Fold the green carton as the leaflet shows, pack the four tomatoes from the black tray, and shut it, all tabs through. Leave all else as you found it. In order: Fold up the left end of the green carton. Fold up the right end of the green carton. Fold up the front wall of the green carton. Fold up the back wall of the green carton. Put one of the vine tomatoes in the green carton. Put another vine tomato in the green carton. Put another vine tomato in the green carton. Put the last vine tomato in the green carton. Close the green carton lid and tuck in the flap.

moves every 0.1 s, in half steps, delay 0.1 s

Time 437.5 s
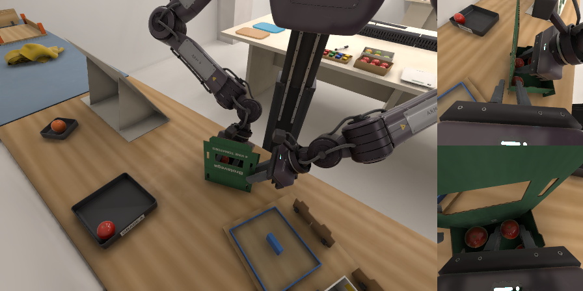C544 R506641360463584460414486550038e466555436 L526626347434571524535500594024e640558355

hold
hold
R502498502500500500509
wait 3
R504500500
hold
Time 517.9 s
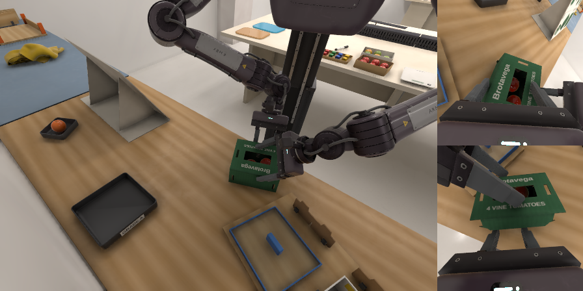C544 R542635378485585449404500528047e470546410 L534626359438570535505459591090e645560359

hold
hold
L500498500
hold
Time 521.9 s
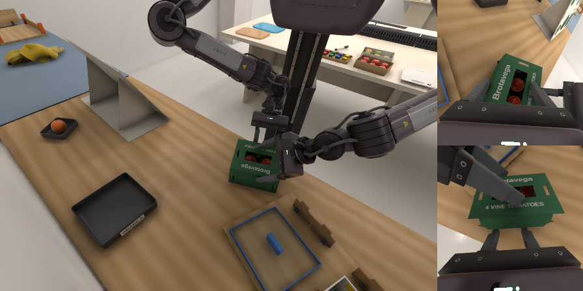C544 R542635378485585449404500528047e471546410 L533626359438570535504459591090e645560358

hold
hold
hold
hold
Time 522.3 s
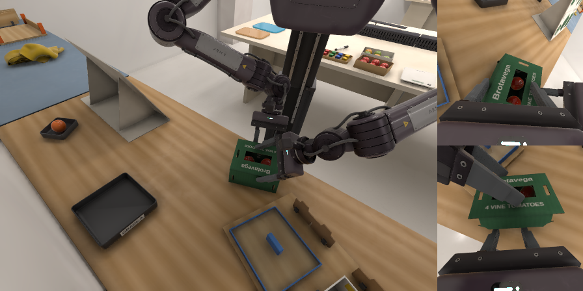C544 R542635378485585449404500528047e471546410 L533626359438570535504459591090e645560358

hold
hold
hold
hold
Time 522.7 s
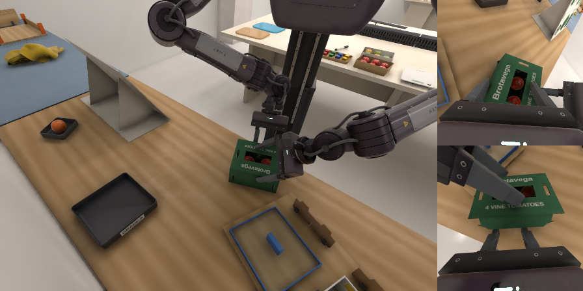C544 R542635378485585449404500528047e471546410 L533626359438570535504459591090e645560358

hold
hold
hold
hold
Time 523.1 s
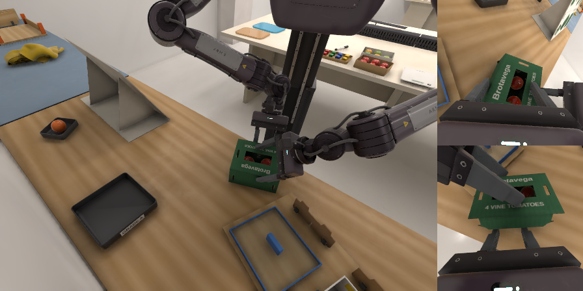C544 R542635378485585449404500528047e471546410 L533626359438570535504459591090e645560358

hold
hold
hold
hold
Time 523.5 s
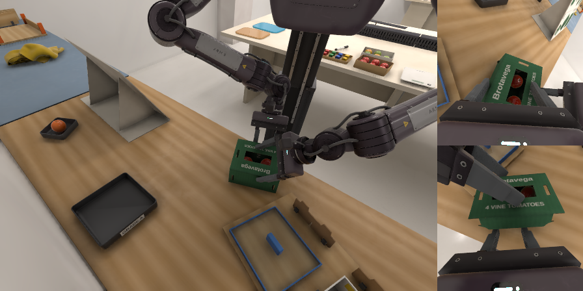C544 R542635378485585449404500528047e471546410 L533626359438570535504459591090e645560358

hold
hold
hold
hold
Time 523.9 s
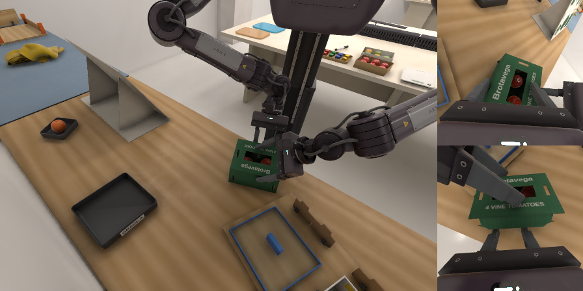C544 R542635378485585449404500528047e471546410 L533626359438570535504459591090e645560358

hold
hold
hold
hold
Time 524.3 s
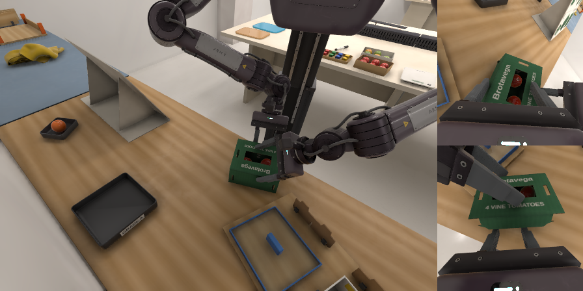C544 R542635378485585449404500528047e471546410 L533626359438570535504459591090e645560358

hold
hold
hold
R507492515500502500500 L500500502500504500500
